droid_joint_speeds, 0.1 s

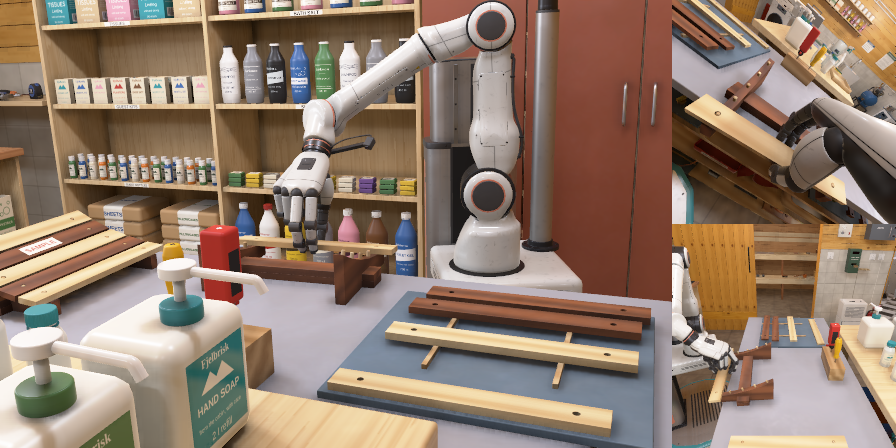R joints 99 -7 129 30 71 -126, 156 -391 47, 9 -2 -100, 94 -34 9, 46, tips 21 32 176, 34 99 178, 9 100 178, -14 58 84, -31 57 76. Torso joints 336. Base. Camera 1628 -311 483, -96 -2 -26, -1 100 -4

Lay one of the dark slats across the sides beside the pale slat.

[0.00, 0.00, 0.00, 0.00, 0.00, 0.00, 0.66, 0.000, 0.000, 0.000, 0.000, 0.012, 0.000, 0.000, 0.000, 0.000, -0.001, -0.003, 0.010, 0.000, 0.000, 0.000, 0.000, 0.000, 0.000, 0.00]
